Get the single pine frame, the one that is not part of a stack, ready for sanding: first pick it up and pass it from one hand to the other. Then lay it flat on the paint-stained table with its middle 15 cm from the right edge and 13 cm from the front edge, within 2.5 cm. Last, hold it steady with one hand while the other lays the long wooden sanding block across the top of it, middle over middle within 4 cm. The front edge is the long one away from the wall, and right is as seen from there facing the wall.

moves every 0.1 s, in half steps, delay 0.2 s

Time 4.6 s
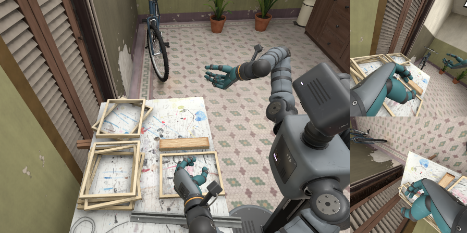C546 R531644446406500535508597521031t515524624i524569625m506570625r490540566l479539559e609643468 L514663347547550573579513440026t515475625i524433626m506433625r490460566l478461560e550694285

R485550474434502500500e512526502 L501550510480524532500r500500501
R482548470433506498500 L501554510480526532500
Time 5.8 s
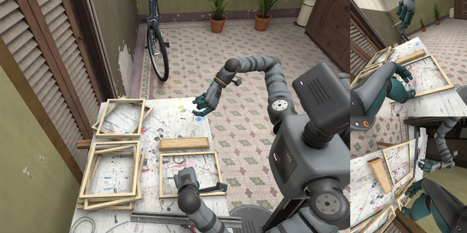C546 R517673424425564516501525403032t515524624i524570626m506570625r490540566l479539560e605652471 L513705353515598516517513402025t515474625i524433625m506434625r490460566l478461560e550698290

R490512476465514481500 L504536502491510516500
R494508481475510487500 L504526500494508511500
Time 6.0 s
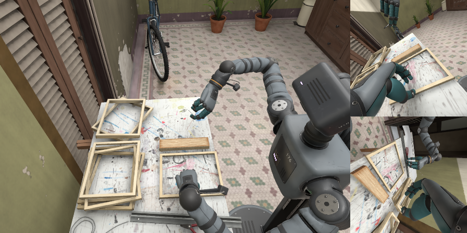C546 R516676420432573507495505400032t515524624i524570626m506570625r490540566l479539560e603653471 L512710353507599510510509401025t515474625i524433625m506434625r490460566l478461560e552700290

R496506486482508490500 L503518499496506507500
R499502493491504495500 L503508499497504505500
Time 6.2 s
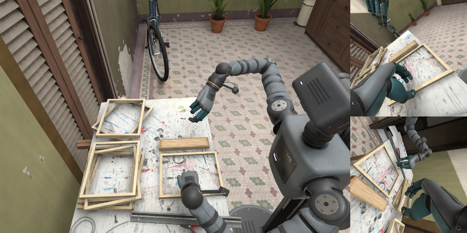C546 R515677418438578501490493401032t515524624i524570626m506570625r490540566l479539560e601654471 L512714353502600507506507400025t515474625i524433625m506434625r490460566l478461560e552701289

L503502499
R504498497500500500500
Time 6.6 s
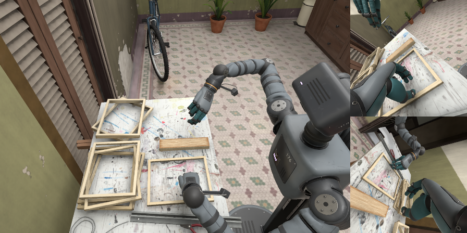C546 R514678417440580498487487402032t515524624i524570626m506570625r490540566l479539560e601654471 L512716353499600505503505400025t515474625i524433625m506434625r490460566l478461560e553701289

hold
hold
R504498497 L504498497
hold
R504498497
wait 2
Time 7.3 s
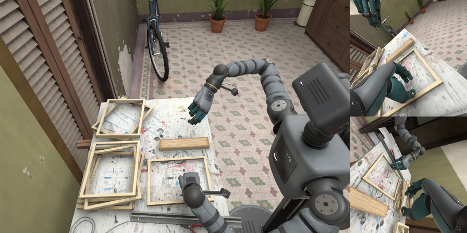C546 R514678416440580498487487402032t515524624i524570626m506570625r490540566l479539560e601654471 L513716353500600505503505400025t515474625i524433625m506434625r490460566l478461560e553701289

L488500489500498500500
L474500481
L461500475500498500500
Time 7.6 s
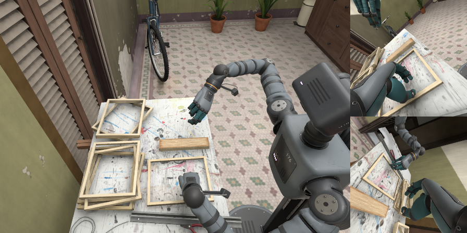C546 R514678416440580498487487402032t515524624i524570626m506570625r490540566l479539560e601654471 L511716353500600505504505400025t515474625i524433625m506434625r490460566l478461560e552701289

L458504473500498500500
L467514477
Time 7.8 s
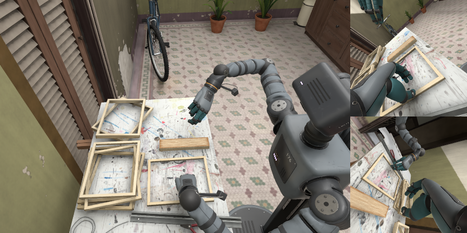C546 R514678416440580498487487402032t515524624i524570626m506570625r490540566l479539560e601654471 L507716350500600505504505400025t515474625i524433625m506434625r490460566l478461560e551699289

L477524483502498501500
L489528492
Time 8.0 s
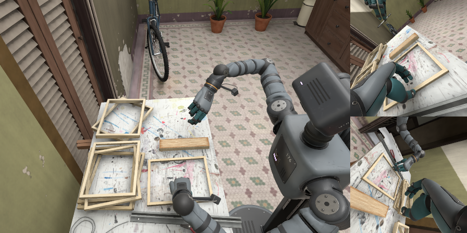C546 R514678416440580498487487402032t515524624i524570626m506570625r490540566l479539560e601654471 L503718347500600505505505400025t515474625i524433625m506434625r490460566l478461560e550698289

L499526497
L503520499
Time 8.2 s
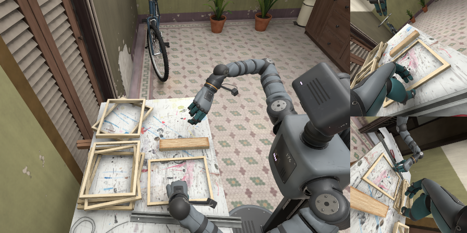C546 R514678416440580498487487402032t515524624i524570626m506570625r490540566l479539560e601654471 L501721346500600506506506400025t515474625i524433625m506434625r490460566l478461560e551699289

L504514497
L504508497
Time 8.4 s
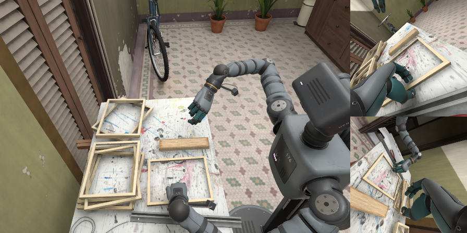C546 R514678416440580498487487402032t515524624i524570626m506570625r490540566l479539560e601654471 L501723347500600506506506400025t515474625i524433625m506434625r490460566l478461560e552700289

hold
hold
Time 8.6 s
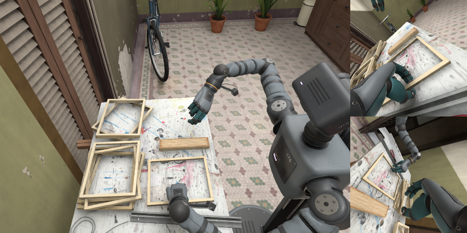C546 R514678416440580498487487402032t515524624i524570626m506570625r490540566l479539560e601654471 L501724347500600506506506400025t515473625i524433625m506434625r490460566l478461560e552700289

Lt500494500i500505500m500505500
hold
Lt500494500i500506500m500505500
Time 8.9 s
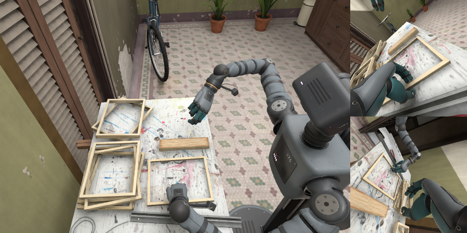C546 R514678416440580498487487402032t515524624i524570626m506570625r490540566l479539560e601654471 L501724346500600505506505400023t515473625i524434626m506435625r490460566l478461560e552700289

L503504499500500500500t500494500i500506500m500505500
Lt500494500i500506500m500505500
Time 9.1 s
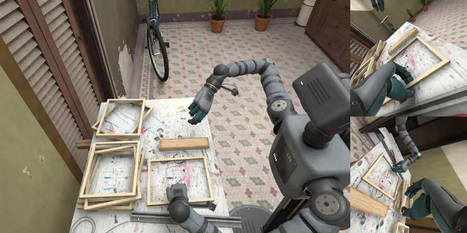C546 R514678416440580498487487402032t515524624i524570626m506570625r490540566l479539560e601654471 L501724346500600505506505400016t515469625i524438626m506439625r490460566l478461560e552700289

Lt500493500i500506500m500506500
L503504499m500506500
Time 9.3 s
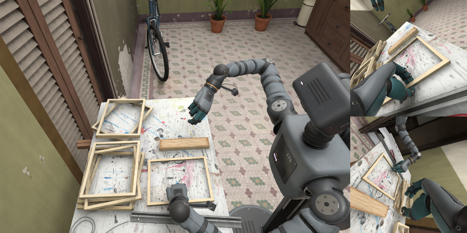C546 R514678416440580498487487402032t515524624i524570626m506570625r490540566l479539560e601654471 L501724346499600505506505400010t515467625i524442626m506442626r490460566l478461560e552700289

Lt500491497i499503498m500503498r500500499
Lt501485494i498506497m500505496r500500497l501500498
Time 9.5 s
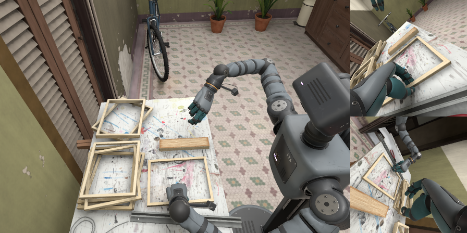C546 R514678416440580498487487402032t515524624i524570626m506570625r490540566l479539560e601654471 L501724346499600505506505400008t515467626i524443626m506443627r490460566l478461560e552700289

Lt502479492i498508496m499507495
L505496498t502481493r500500497l501500497
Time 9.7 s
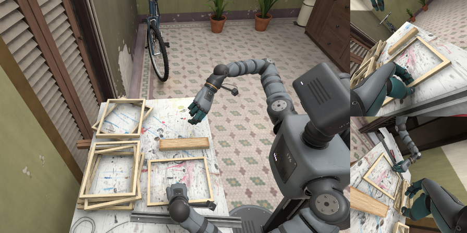C546 R514678416440580498487487402032t515524624i524570626m506570625r490540566l479539560e601654471 L501724346499600505506505400007t515466625i524443625m506443625r490460565l478461559e552700289

L508484498504500500500i498509497m499508496r500500497
L510466499510500503500r500500497l501500498
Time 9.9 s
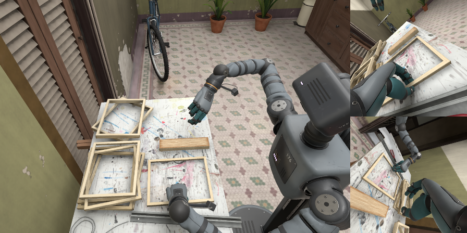C546 R514678416440580498487487402032t515524624i524570626m506570625r490540566l479539560e601654471 L501724346500600505506505400006t515465625i524443625m506443625r490460563l479460557e552700289

L512452502511502504500r500500497l500500498
L510444507511504508500
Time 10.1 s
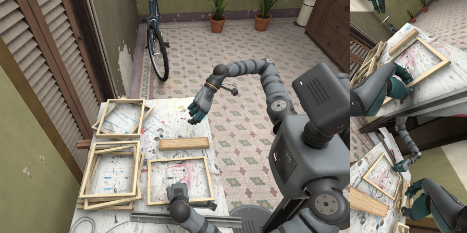C546 R514678416440580498487487402032t515524624i524570626m506570625r490540566l479539560e601654471 L502720347499600508506508401006t515464624i524443626m505443625r490460562l479460556e552700288

L505438516511508517500m500509496r500499497l500500498
L503440524510512524500
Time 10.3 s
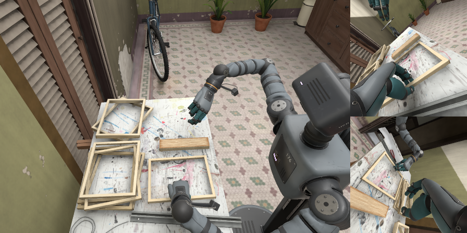C546 R514678416440580498487487402032t515524624i524570626m506570625r490540566l479539560e601654471 L503714348496599512504513401006t515464624i524442626m505443625r490460560l479460555e552699288

L497446530507514529500i498511496r500499498l500499498
L494452533505514532500
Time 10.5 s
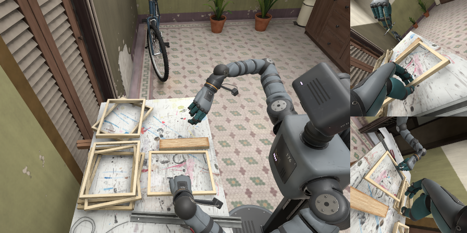C546 R514678416440580498487487402032t515524624i524570626m506570625r490540566l479539560e601654471 L502707351488598516498516401006t515464624i524442626m506442626r490459558l479460553e551698288

L494454536502514533500r499499498l500499498
L494456536504514534500
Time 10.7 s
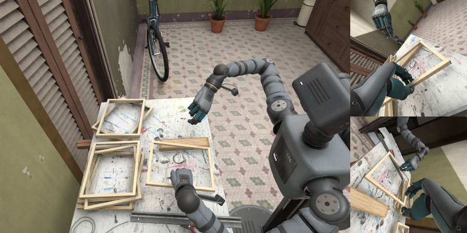C546 R514678416440580498487487402032t515524624i524570626m506570625r490540566l479539560e601654471 L501702355476595519490517402006t515464624i524443626m506442626r490459558l478460552e549697290

L493456535505514532500
L493460530504514530500t502483494i498510496m500510495r500498499l500499499
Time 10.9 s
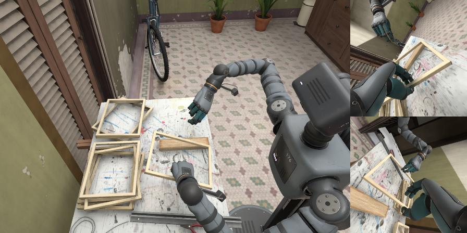C546 R514678416440580498487487402032t515524624i524570626m506570625r490540566l479539560e601654471 L500697359465591521483516403006t515464624i524443626m506442626r490458556l478459551e548695291

L495466527504512527500
L496472520502508522500
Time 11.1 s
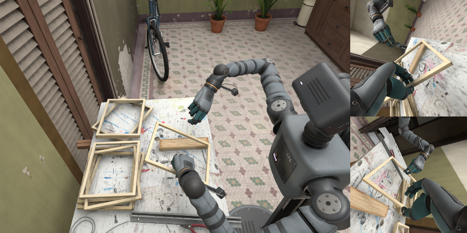C546 R514678416440580498487487402032t515524624i524570626m506570625r490540566l479539560e601654471 L498692363456586525476515404006t515464624i524443626m506442626r490458556l478459551e546694293

L498480512503506515500
L501488507501504510500
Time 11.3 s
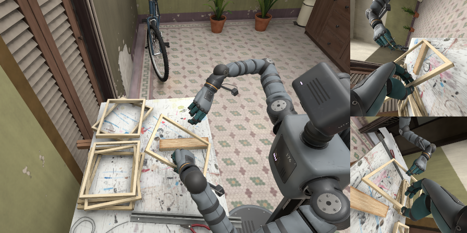C546 R514678416440580498487487402032t515524624i524570626m506570625r490540566l479539560e601654471 L497689366450582527471513405006t514464624i524444625m507442626r490457555l478458550e545693294

hold
hold
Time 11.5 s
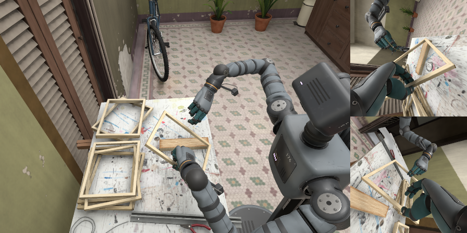C546 R514678416440580498487487402032t515524624i524570626m506570625r490540566l479539560e601654471 L497688367447580528469512406006t514464624i524444625m507442626r490457555l478458550e545693295

Lt504483494i498509497m498512494
hold
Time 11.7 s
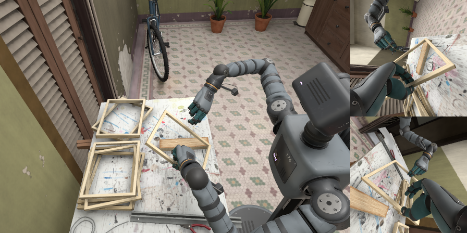C546 R514678416440580498487487402032t515524624i524570626m506570625r490540566l479539560e601654471 L497687367447580528469512406006t514464624i524444625m507442626r490457555l478458550e545692295

R504510497497502501500t500502500i500498500m500499500
R505528496490506501500t500509498i499495499m500496499r500500499l500501498
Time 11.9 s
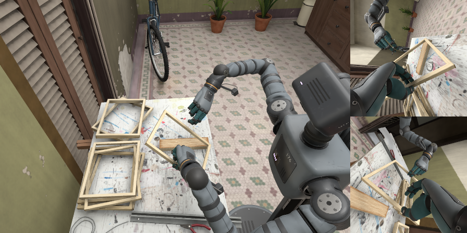C546 R514678416440580498487487402032t515524624i524570626m506570625r490540566l479539560e601654471 L497687367447580528469512406006t514464624i524443626m506442626r490457555l478458550e545693295

R505542496487508502500t500502500i500498500m500499500r501500500l500501500
R502548496486510501500t500508498i499495499m500495499r500500499l500500499
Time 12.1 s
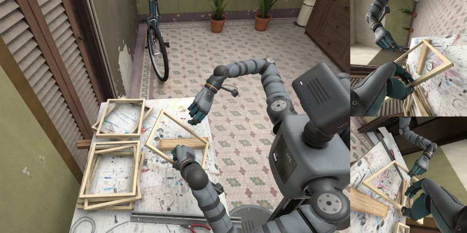C546 R515681416440580496485484402027t515527624i524568625m506569625r490540566l479539559e603653471 L497688367447580528469512406006t514464624i524443626m506442626r490457555l478458550e545693295

R497544496488508500500t500497501i500501500m500499500r500500501l500500501
R493536496493506501500 L501498498
